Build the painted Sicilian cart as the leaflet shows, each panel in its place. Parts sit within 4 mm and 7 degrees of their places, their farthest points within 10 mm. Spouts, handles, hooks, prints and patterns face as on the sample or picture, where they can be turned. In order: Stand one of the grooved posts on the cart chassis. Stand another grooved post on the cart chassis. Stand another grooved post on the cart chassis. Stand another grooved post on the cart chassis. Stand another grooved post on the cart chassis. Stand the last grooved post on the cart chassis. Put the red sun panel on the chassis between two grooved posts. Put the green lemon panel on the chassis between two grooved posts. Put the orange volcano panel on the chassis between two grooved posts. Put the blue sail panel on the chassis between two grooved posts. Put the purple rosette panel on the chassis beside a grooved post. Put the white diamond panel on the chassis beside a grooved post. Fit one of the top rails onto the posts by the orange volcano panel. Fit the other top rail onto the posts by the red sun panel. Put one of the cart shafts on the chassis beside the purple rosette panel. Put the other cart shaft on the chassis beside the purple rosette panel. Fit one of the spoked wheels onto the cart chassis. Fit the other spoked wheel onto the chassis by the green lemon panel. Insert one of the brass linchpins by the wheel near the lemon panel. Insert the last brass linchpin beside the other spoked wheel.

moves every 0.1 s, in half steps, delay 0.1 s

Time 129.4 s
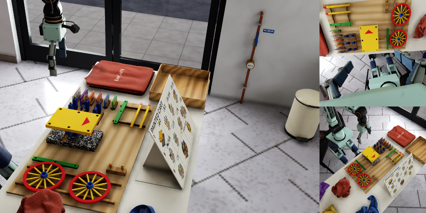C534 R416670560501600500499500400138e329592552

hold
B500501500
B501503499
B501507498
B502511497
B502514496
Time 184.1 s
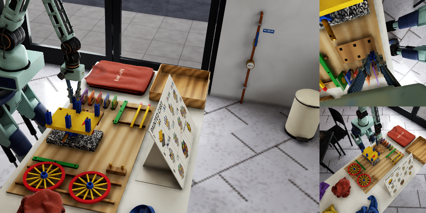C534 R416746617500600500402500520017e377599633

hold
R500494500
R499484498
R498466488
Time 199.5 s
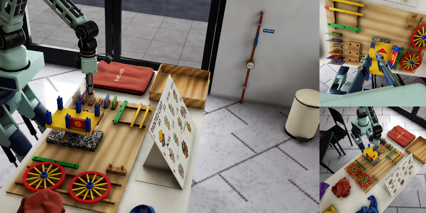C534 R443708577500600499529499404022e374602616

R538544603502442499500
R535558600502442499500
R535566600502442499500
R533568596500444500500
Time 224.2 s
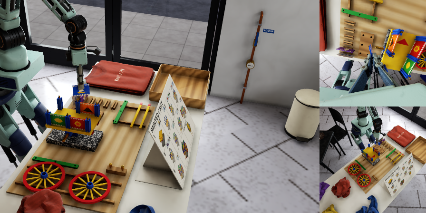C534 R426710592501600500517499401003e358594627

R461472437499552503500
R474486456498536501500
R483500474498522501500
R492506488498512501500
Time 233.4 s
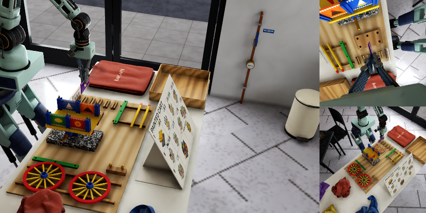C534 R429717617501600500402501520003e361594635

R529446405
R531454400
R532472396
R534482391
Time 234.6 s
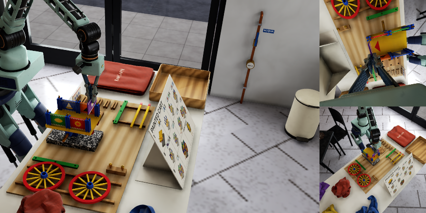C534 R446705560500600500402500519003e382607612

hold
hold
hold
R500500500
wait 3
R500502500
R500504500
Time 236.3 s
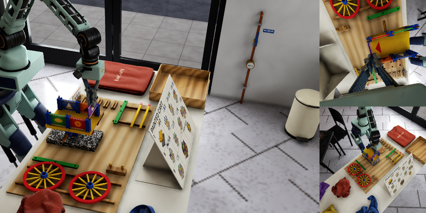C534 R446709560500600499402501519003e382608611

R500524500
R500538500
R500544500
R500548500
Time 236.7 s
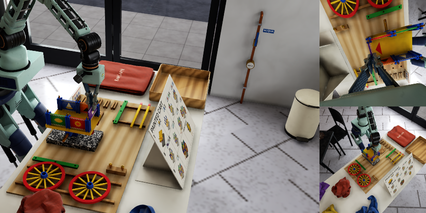C534 R446715560500600500402501519003e384609610

R500542500
R500526500
R500514500
hold
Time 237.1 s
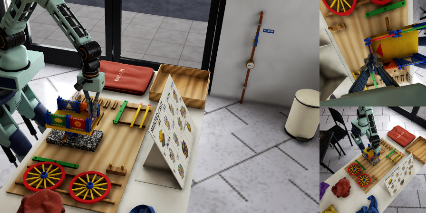C534 R446722560501600499402501519003e386611609

hold
R500502500500502500512
hold
hold
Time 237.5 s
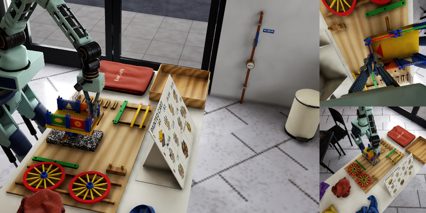C534 R446723560501600499402501520016e386611608

hold
R500498500
R500490500
R499478503
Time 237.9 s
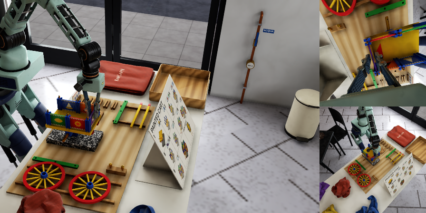C534 R446722560501600499402501520018e386611609

R496460508
R492448520500500500504
R482452545
R471466569
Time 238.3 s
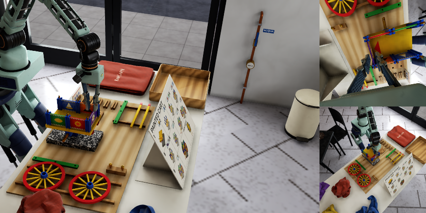C534 R445713563501600499402501520022e383608612

R464480591
R458494604
R455504609
R455510609
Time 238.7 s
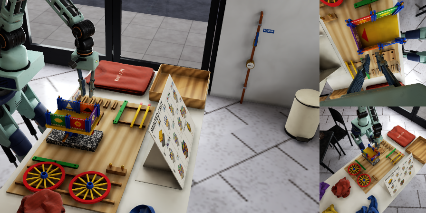C534 R437710583501600499402501520022e372599623

R456520604
R458532604
R460546599
R463556593
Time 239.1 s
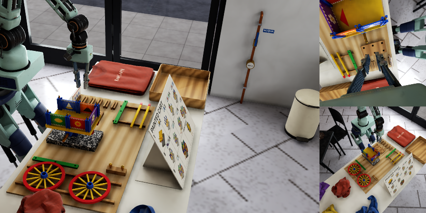C534 R427716606501600499402501520022e362594632

R463562593
R461566594
R462566592
R464564585
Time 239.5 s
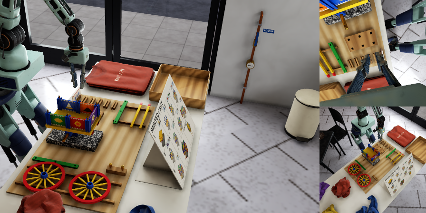C534 R418732628501600499402501520022e362594637

R471554569
R480544551
R489530529
R496518512
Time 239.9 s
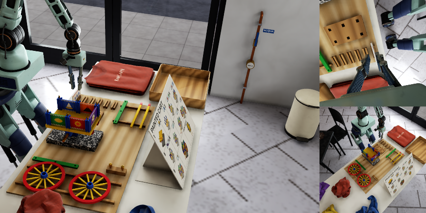C534 R413741640501600499402501520022e369596640

hold
hold
hold
R500500500
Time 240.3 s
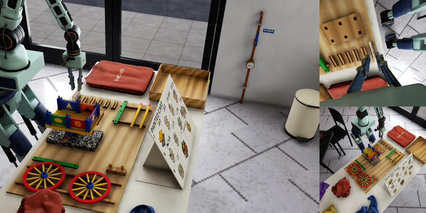C534 R413742640501600500402501520022e370596639

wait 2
R498504501
R498508501
R500516500
R500522500
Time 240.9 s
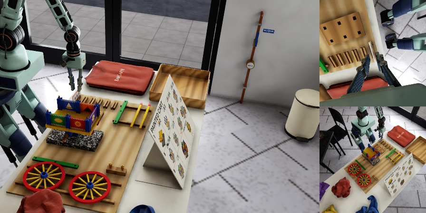C534 R413744640501600500402501520022e372597639

R498526501
R498524501502498499500
R500518500
R499512498500500500478
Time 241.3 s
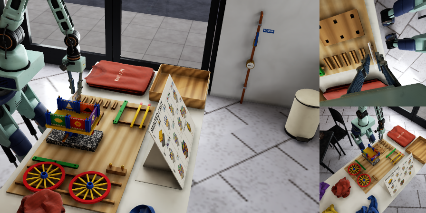C534 R413749641501600500402501519022e376599639

hold
hold
hold
hold
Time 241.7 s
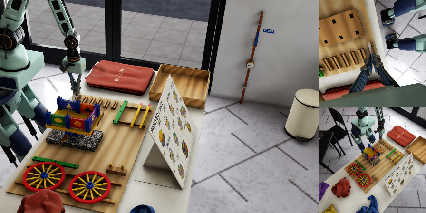C534 R413750640501600500402501519003e378599639

hold
hold
hold
Re501500516
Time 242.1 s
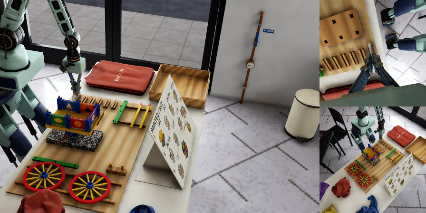C534 R413750640501600500402501519003e378599639

Re502500529
Re502500531
Re502502529
Re500502532
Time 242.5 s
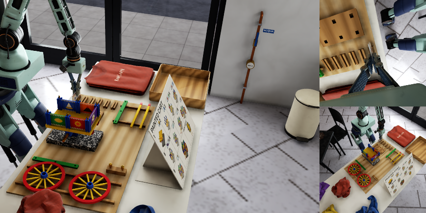C534 R413750640501600501402501519003e378599643

Re500504532
R500498500e499502528
R502492499e491498516
R499480498
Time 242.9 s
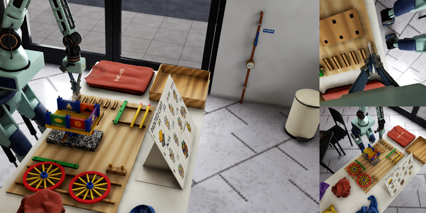C534 R413749641501600501402500519003e378600650

R499456496
R497436491
R490420476
R481416458
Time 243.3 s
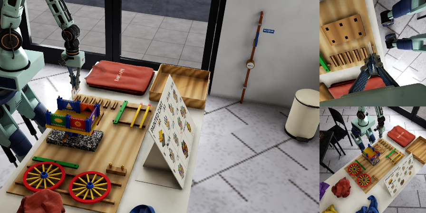C534 R412739639501600501402501519003e368596649

R471420436
R465426417
R462430407
R461436406497500503500
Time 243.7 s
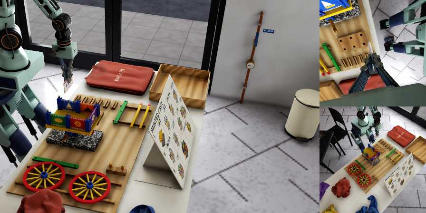C534 R406721624502600501402501519003e345591638

R466440402
R477444396
R492454391
R505464386
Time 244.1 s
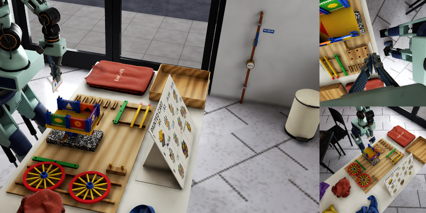C534 R400709603501600501402501519003e332592634

R514472383
R519478383
R520490398
R517502416
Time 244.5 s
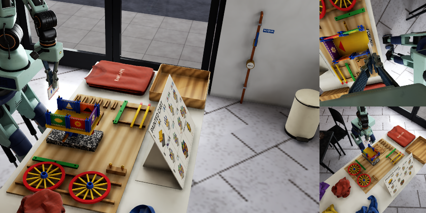C534 R403703579500600501402500519003e348592636

R512512443
R506518468
R502516487
R501510497
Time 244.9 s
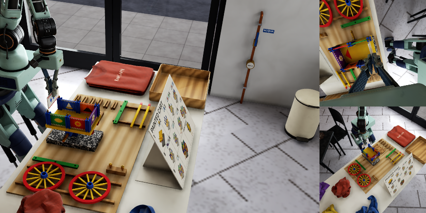C534 R405706568500600500402500519003e365595634

hold
hold
R500500500
hold
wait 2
